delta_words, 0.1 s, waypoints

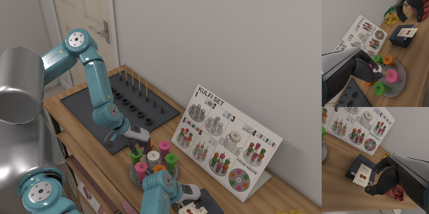R 91 932 544, 0 100 0, 95 0 32, 55, tips 15 12 124, 21 82 125, 4 82 126. L -71 894 743, 0 100 0, -98 0 -20, 5, tips 15 -32 125, 16 -61 126, 7 -44 74. Base. Camera 1083, 0 67 74, 100 -1 0

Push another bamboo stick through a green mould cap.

R right 0 tipaway 0 open 2t500500500i500500500m500500500 L right 1 up 17 away 55 tipaway 0 open 10t500507500i499493500m500500500 B500500500
